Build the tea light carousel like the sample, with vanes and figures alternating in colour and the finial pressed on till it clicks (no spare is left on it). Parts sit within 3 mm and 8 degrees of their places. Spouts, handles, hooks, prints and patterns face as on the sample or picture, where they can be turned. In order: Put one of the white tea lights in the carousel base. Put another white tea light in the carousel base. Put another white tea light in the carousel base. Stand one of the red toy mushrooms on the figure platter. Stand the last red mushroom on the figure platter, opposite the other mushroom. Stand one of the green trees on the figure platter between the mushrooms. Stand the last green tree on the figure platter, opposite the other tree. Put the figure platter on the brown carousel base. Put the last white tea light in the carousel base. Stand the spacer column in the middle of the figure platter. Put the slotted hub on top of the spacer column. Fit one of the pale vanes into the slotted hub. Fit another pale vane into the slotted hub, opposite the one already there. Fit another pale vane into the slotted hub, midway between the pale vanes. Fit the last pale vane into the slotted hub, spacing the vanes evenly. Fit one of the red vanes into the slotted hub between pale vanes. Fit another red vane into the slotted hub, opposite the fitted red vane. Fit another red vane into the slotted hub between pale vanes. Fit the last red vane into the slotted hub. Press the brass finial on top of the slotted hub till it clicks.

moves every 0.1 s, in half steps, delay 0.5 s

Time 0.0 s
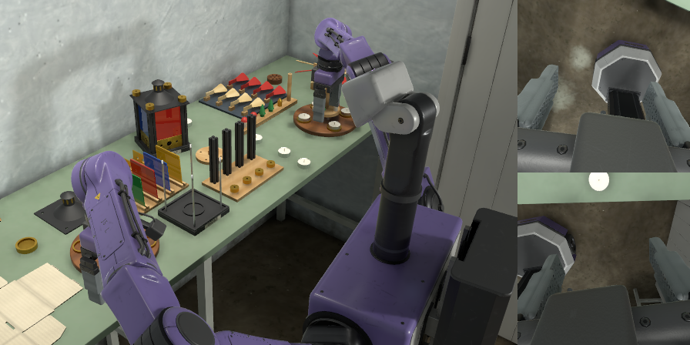C533 R548697629500600500548500588094e560633547 L441691455500600500548500588094e477648381

hold
R500496500 L500496500
R500490500e500490500 L500488500e500490500
R500478500e500476500 L500478500e500478500
R500464500e500462500 L500464500e500462500
R500450498e500452500 L500452498e500452500
R500438500e502446499 L500440498e502444500
R500434500e502444499 L500434500e503440503
R500438500e502444500 L500436500e501442502
R500444500e500444500 L500442500e502444500
R500446500e500444500 L500444500e500444500
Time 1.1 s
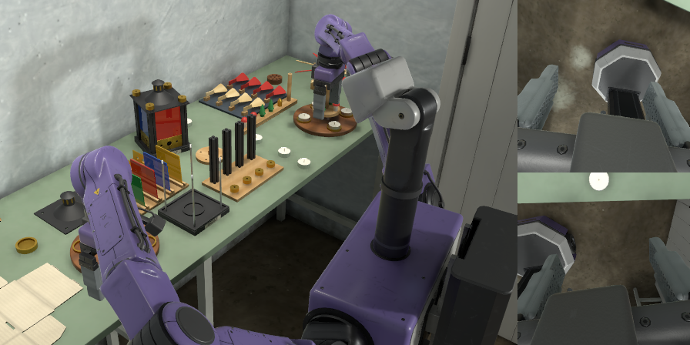C533 R548694629500600500548500588094e560630547 L441688455500600500548500588094e477646381

R500444500e500444500 L500446500e500444500
R500442500e500444500 L500444500e500444500
R500442500e500444500 L500442500e500444500
R500444500e500444500 L500444500e500444500
R500446500e500444500 L500444500e500444500
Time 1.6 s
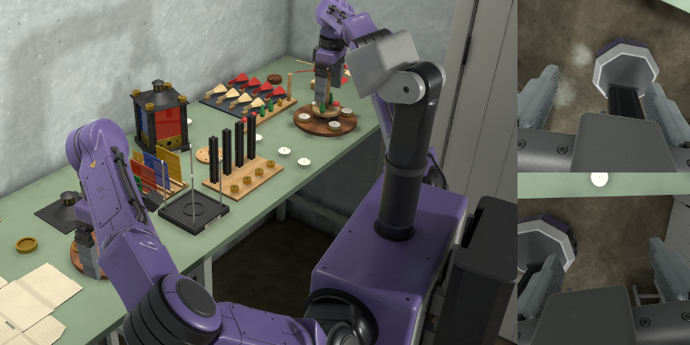C533 R548681629500600500548500588094e560619547 L441675455500600500548500588094e478634381

R500444500e500444500 L500446500e500444500
R500444500e500444500 L500444500e500444500
R500444500e500444500 L502444500e500444500
R500444500e500444500 L502444500e500444500
R500444500e500444500 L500444500e500444500
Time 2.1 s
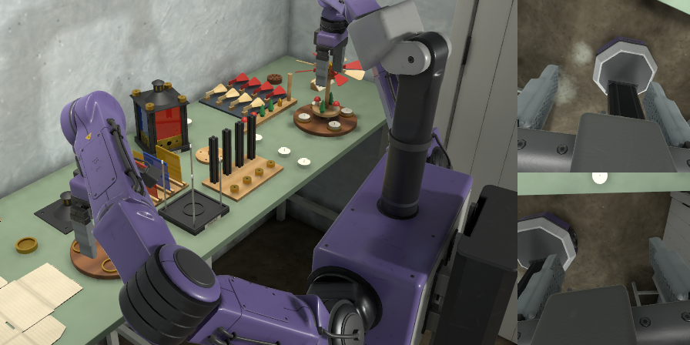C533 R548670629500600500548500588094e560607547 L441664455500600500548500588094e478623381

R500446500e500444500 L500446500e500444500
R500444500e500444500 L500444500e500444500
R500446498e500444500 L500446498e500446500
R500450498e498446500 L500450498e499448498
R502460500e496448501 L500460500e497454497
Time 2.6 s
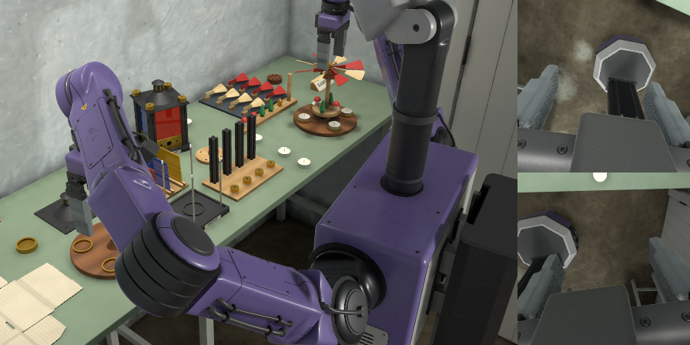C533 R548657629500600500548500588094e560594547 L441651455500600500548500588094e478609381

R500474500e496464501 L500474500e497468497
hold
R500496500
hold
hold
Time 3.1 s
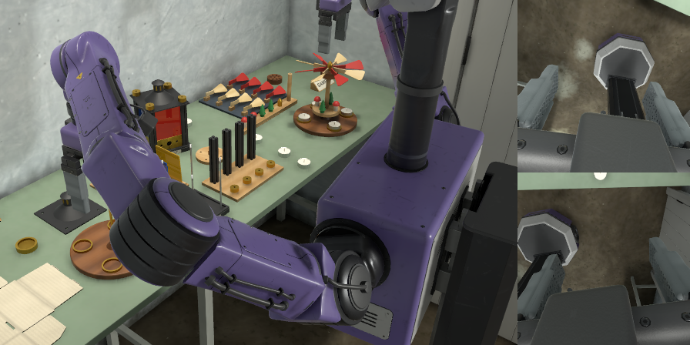C533 R548646629500600500548500588094e560582547 L441640455500600500548500588094e478598381

hold
R501506490
R500518475
R502540453
R502560428
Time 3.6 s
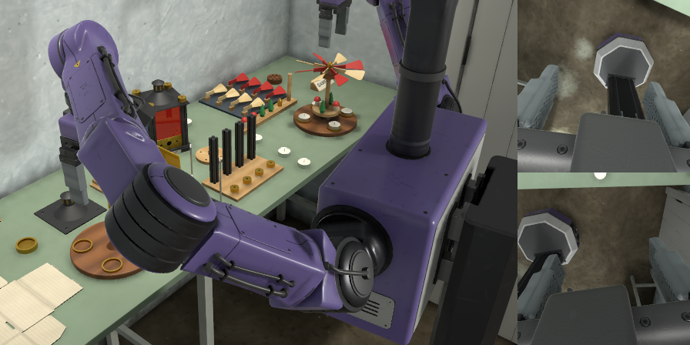C533 R548644629500600500548500588094e560580547 L441638455500600500548500588094e477596380

R504582404
R505596386
R505606377e476488417
R505608375e477494422
R505600384e480498433
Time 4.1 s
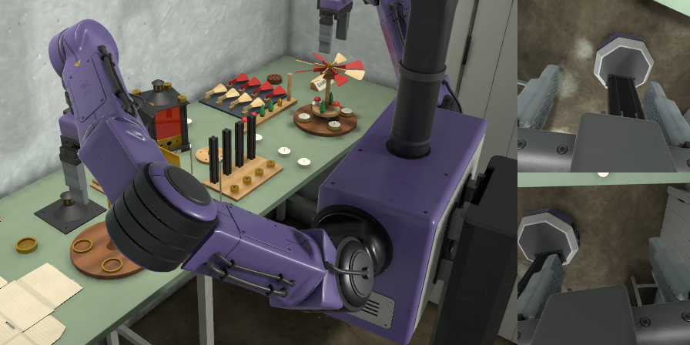C533 R549648625500600500548500588094e559579544 L441638455500600500548500588094e477596381

R506588396e487500447
R506566421e491500463
R504546445
R501526471
hold
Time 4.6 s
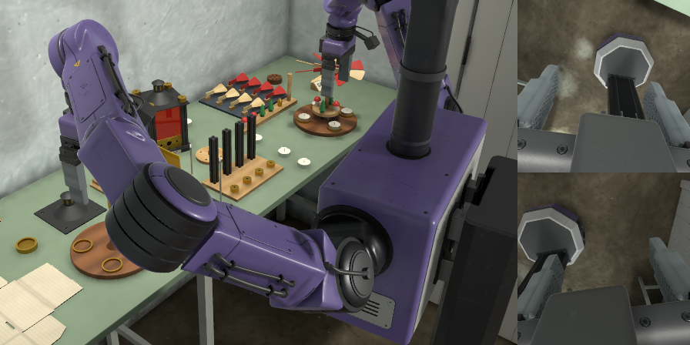C533 R550668602500600501548500588094e555576528 L441638455500600500548500588094e477596381

R501504496
hold
hold
hold
B500500495
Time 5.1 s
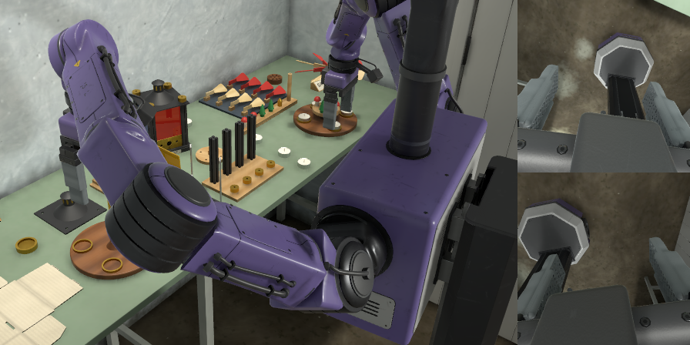C533 R551680589500600500548500588094e553576520 L441638455500600500548500588094e477596381

B500500487
B500500476
B500500466
L501498504 B500500456
R504500501 B500500448
B500500440
L501500502 B500500434
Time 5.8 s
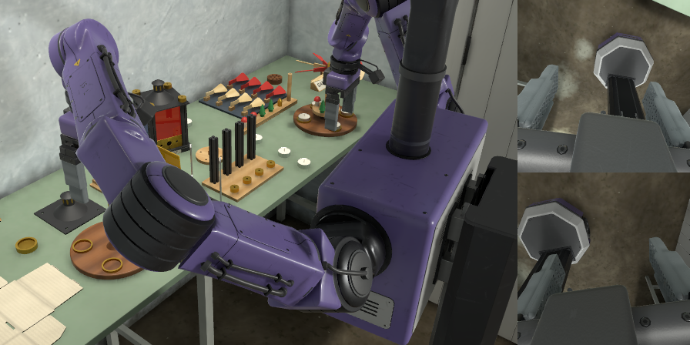C533 R553680589500600500549500587094e554576521 L441638457500600500549500587094e476596382

B500500428
R502500500 B500500423
B500500418
B500500416
B500500415
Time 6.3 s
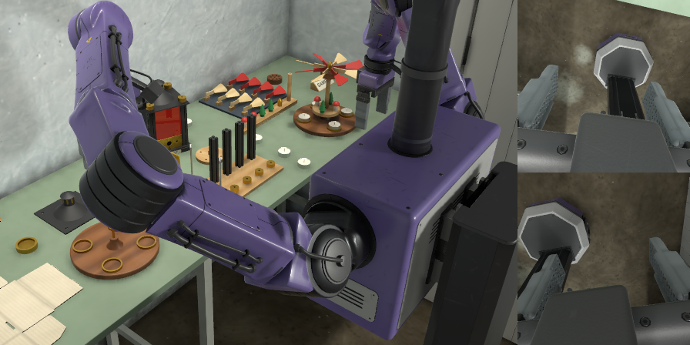C533 R578680590500600500565500576094e569576523 L444638481500600500565500576094e463596404

B500500415
B500500415
B500500418
B500500421
B500500426
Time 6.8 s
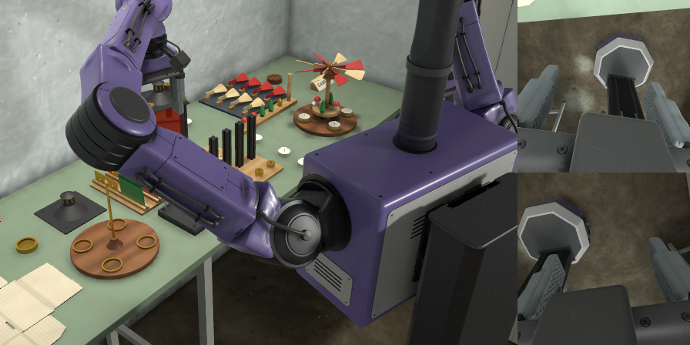C533 R612680584500600500582500557094e585576522 L455638513500600500582500557094e454596430

B500500432
B500500439
B500500446
B500500454
B500500463
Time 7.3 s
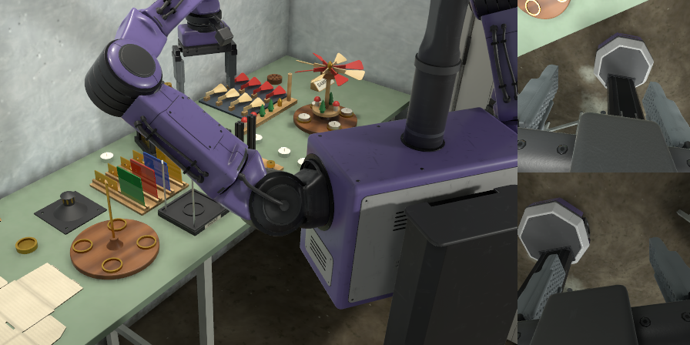C533 R649680566500600500595500531094e604576515 L477638545500600500595500531094e452596466

R498500501 L499500498 B500500473
L497500497 B500500483
hold
R498498501 B505500499
B513500501
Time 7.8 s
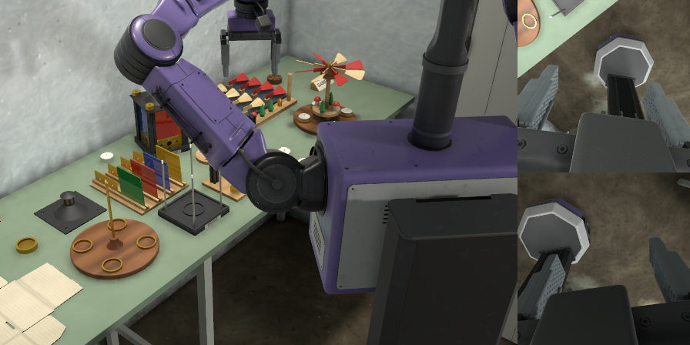C533 R671680547500600500600500510094e616576506 L499638563500600500600500510094e457596491

B524500501
B533500500
B542500500
B550500500
B557500500
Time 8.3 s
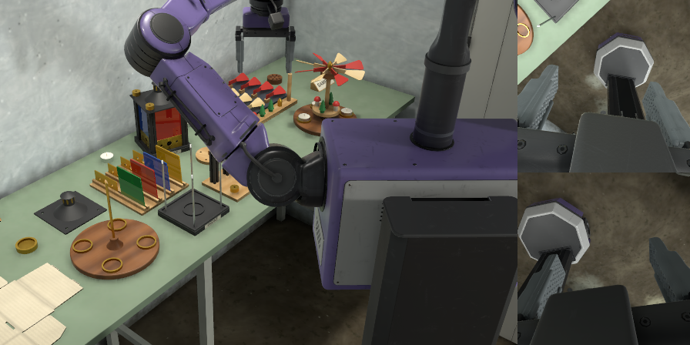C533 R676680542500600500600500504094e618576504 L505638567500600500600500504094e459596498

B563500500
B567500500
B570500500
B572500500
B573500500
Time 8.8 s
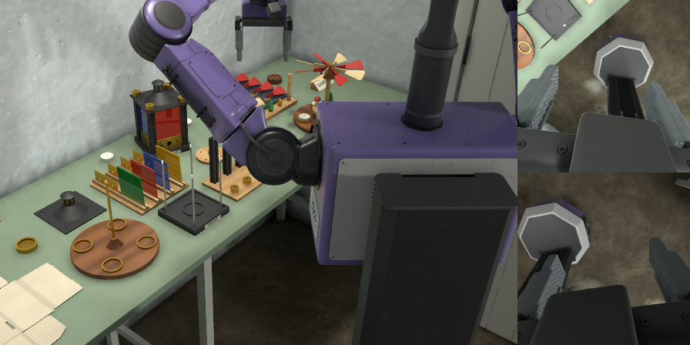C533 R675680560500600500600500504094e618576522 L504638585500600500600500504094e458596515

B572500500
B569500499
B566500499
L499498498 B561500500
B554500500
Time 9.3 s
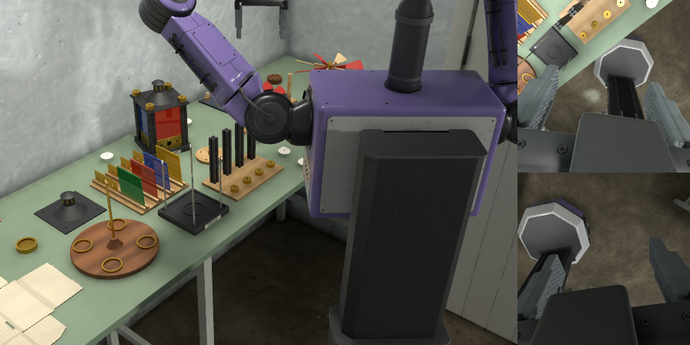C533 R673680599500600500600500504094e616576565 L502638624500600500600500504094e457596558

B546500500
B538500500
R500498494 B530500500
B520500500
B510500500
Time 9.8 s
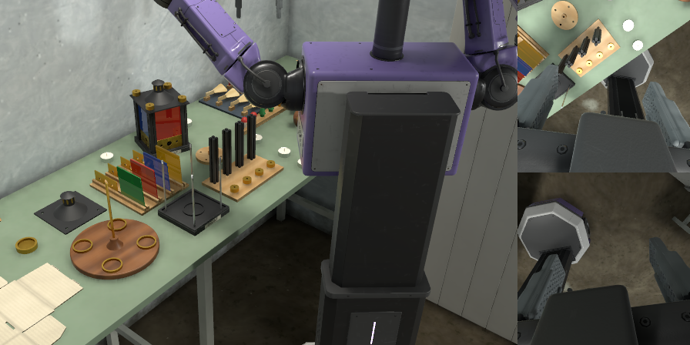C533 R672680630500600500600500504094e615576592 L501638656500600500600500504094e456596586

B502500504
B499500512
B499500524
R498500501 B500500537
L495502503 B501500548
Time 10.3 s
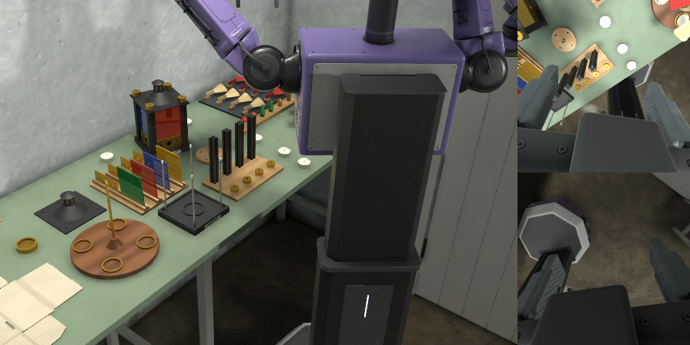C533 R671680649500600500600500504094e614576611 L500638675500600500600500504094e455596604

B501500557
R498498501 B500500565
R499498498 B499500572
L500498494 B500500577
R499498498 B500500580
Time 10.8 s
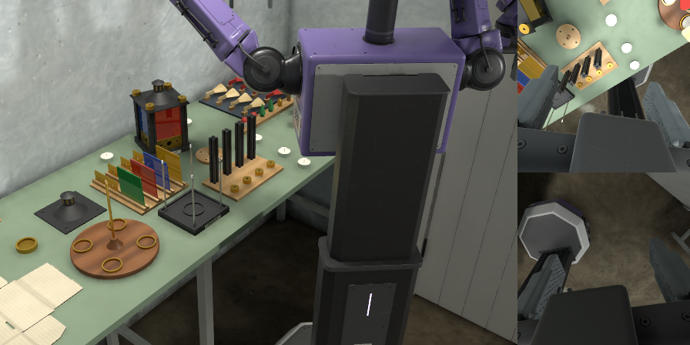C533 R666680655500600500600500510094e611576614 L494638670500600500599500510094e453596598

R498500501 B500500582
B500500582
B500500580
B500500577
B500500571
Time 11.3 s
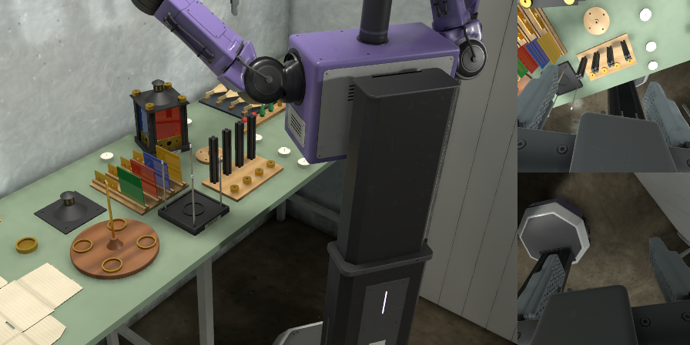C533 R641680676500600500594500533094e597576623 L470638649500600500594500533094e447596570

B500500564
L501500502 B500500555
R504500501 B500500546
B500500535
B500500524
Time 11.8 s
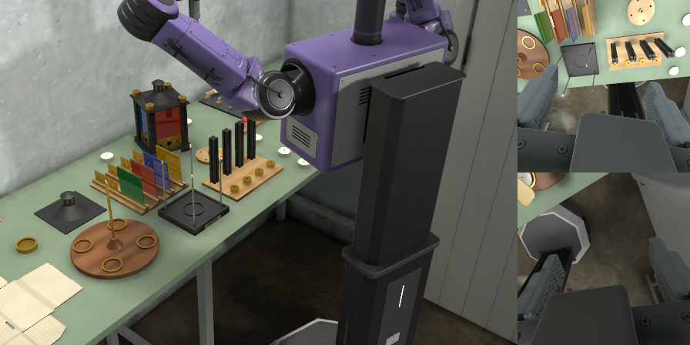C533 R601680693500600500579500561094e575576630 L447638615500600500579500561094e452596529

L501500502 B500500512
R504502501 L503500505
hold
hold
hold
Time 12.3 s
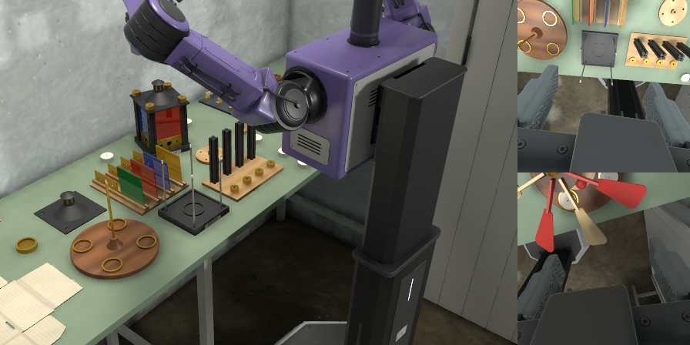C533 R579680697500600500568500573094e566576630 L440638594500600500568500573094e458596513

hold
hold
hold
hold
L509508504500502500461
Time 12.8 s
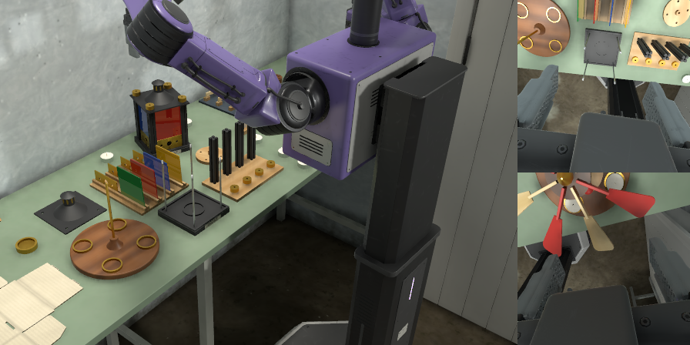C533 R577680698500600500567500575094e564576630 L440638592500600500567500575094e459596511

L520518509
L541538517500506500500
L561558526500508500500
L586580536500512500500
L600594544500514500500e487506536
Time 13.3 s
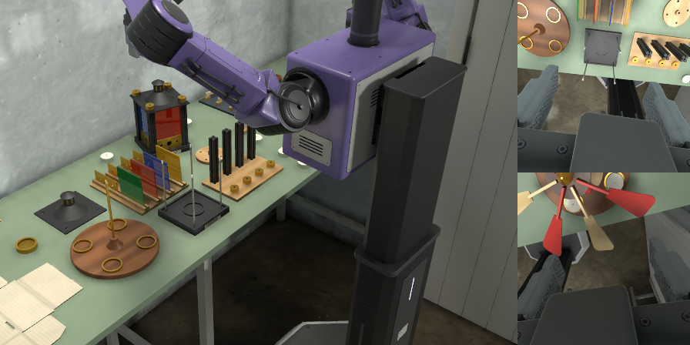C533 R577680698500600500567500575094e565576630 L440638592500600500567500575094e459596511

L609602549500514500500e486506548
L613604550500516500500e486506562
L616606548500516498500e491504574
L616606548502516499500e495502585
L618606549502516499500e500504597
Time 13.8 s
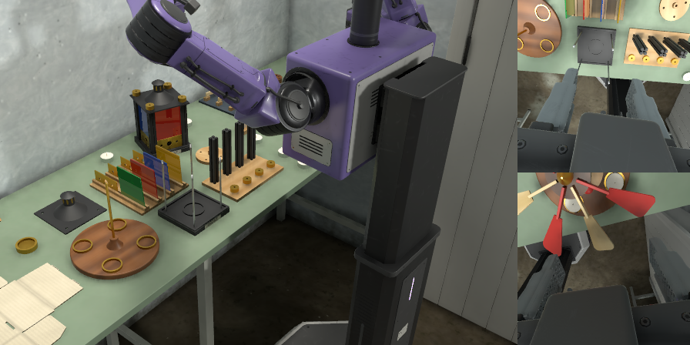C533 R577680697500600500567500575094e565576630 L449646596500600500570500572055e458596513

L617606551502516499500e505508609
L617608551500516498500e513514619
L615608550500516498500e521520627
L615606550502516499500e529526629
L615606550502514499500e538534632
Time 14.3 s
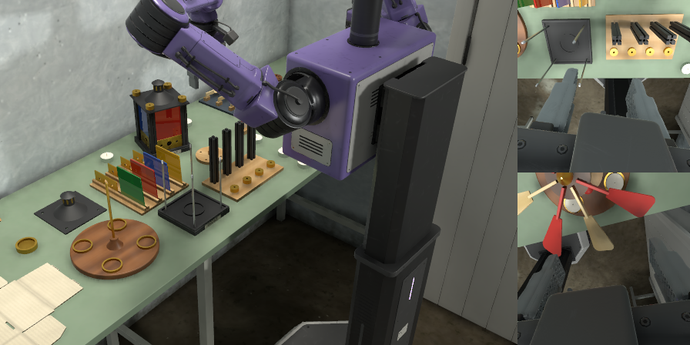C533 R577680698500600500567500575094e564576630 L471667607499600499577501564055e456596526

L616606548502514499500e549544632
L617606551502516499500e561552631
L617606551502516499500e567560625
L617608551502516499500e575568616
L615608550502516499500e582576608
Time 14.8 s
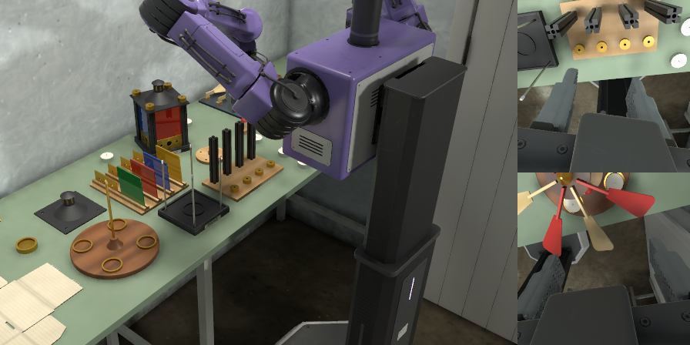C533 R577680698500600500567500575094e564576630 L494689617500600499583501555055e458599551

L612608547502514500500e587582597
L599602542502514500500e571592578
L580596535502510500500e545608557
L552578524502508499500e516602533
L526558513e500586516
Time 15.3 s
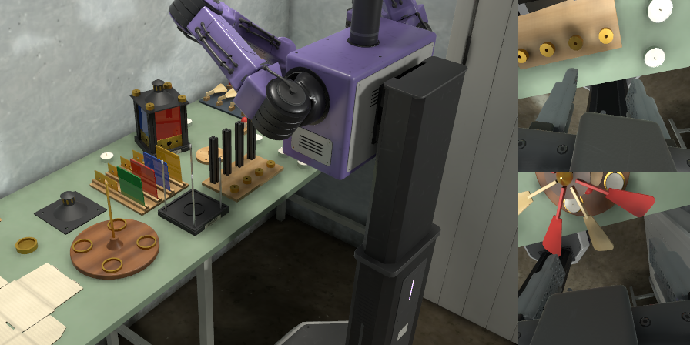C533 R577680698500600500567500575094e564576630 L517711628500600499589501546055e469609577

L507534506e491554504
hold
hold
hold
hold
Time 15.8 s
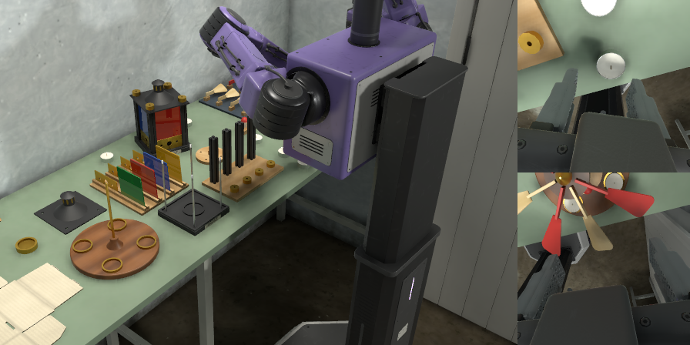C533 R577680698500600500567500575094e564576630 L536732636500600499593500538055e481632593

L500510502e498512500
L500522502e500528502
L500534502e494546500
L500540502e496546499
L500534500e498542500
